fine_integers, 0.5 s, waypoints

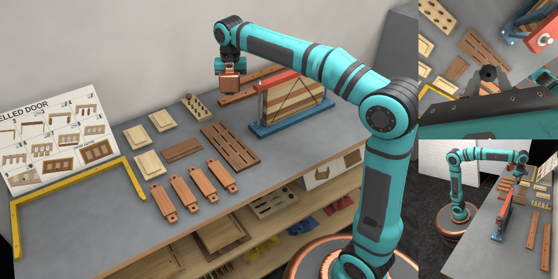R 649 222 246, 0 1 -100, -43 -90 -1, 34. Base. Camera -309 616 915, 72 -22 -66, -35 -93 -8
64862,22221,24585,-30565,6915,30,3419,0,0,0

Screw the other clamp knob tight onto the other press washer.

64142,12545,29358,-31454,874,30,0,1,29,1
